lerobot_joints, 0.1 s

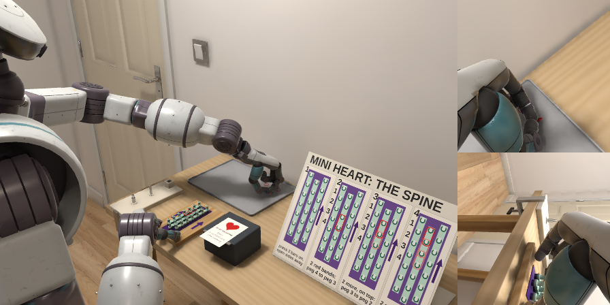R joints 25 14 -50 127 13 -53 -62, 463 191 29, 76 21 -62, -21 98 7, 44, tips 13 15 151, 22 103 153, 8 55 93. L joints 92 44 -88 86 51 -44 51, 848 191 15, 0 -12 -99, -99 13 -2, 0, tips 24 -48 133, 28 -62 134, 9 -54 80. Torso joints 475. Camera 20 -893 832, 48 76 -44, 83 -55 -5
{"right_j1.pos": 25.5, "right_j2.pos": 14.4, "right_j3.pos": -50.4, "right_j4.pos": 126.8, "right_j5.pos": 13.0, "right_j6.pos": -53.4, "right_j7.pos": -62.4, "right_grip.pos": 37, "right_thumb_x.pos": 13.2, "right_thumb_y.pos": 15.0, "right_thumb_z.pos": 150.7, "right_index_x.pos": 21.5, "right_index_y.pos": 103.3, "right_index_z.pos": 152.9, "right_middle_x.pos": 8.3, "right_middle_y.pos": 54.5, "right_middle_z.pos": 93.2, "left_j1.pos": 92.2, "left_j2.pos": 44.4, "left_j3.pos": -88.4, "left_j4.pos": 86.3, "left_j5.pos": 50.8, "left_j6.pos": -43.5, "left_j7.pos": 51.4, "left_grip.pos": 0, "left_thumb_x.pos": 23.8, "left_thumb_y.pos": -48.2, "left_thumb_z.pos": 132.8, "left_index_x.pos": 28.2, "left_index_y.pos": -62.2, "left_index_z.pos": 134.4, "left_middle_x.pos": 9.0, "left_middle_y.pos": -54.2, "left_middle_z.pos": 79.8, "t1.pos": 475.1}

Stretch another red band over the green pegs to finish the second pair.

{"right_j1.pos": 25.7, "right_j2.pos": 14.2, "right_j3.pos": -50.5, "right_j4.pos": 125.5, "right_j5.pos": 13.1, "right_j6.pos": -54.2, "right_j7.pos": -62.4, "right_grip.pos": 34, "right_thumb_x.pos": 25.1, "right_thumb_y.pos": 16.0, "right_thumb_z.pos": 152.6, "right_index_x.pos": 26.5, "right_index_y.pos": 99.1, "right_index_z.pos": 153.4, "right_middle_x.pos": 8.7, "right_middle_y.pos": 54.5, "right_middle_z.pos": 93.2, "left_j1.pos": 92.8, "left_j2.pos": 44.5, "left_j3.pos": -88.1, "left_j4.pos": 86.4, "left_j5.pos": 51.7, "left_j6.pos": -44.1, "left_j7.pos": 50.6, "left_grip.pos": 0, "left_thumb_x.pos": 24.8, "left_thumb_y.pos": -53.7, "left_thumb_z.pos": 130.8, "left_index_x.pos": 29.4, "left_index_y.pos": -57.7, "left_index_z.pos": 131.8, "left_middle_x.pos": 9.0, "left_middle_y.pos": -55.0, "left_middle_z.pos": 78.7, "t1.pos": 474.4}
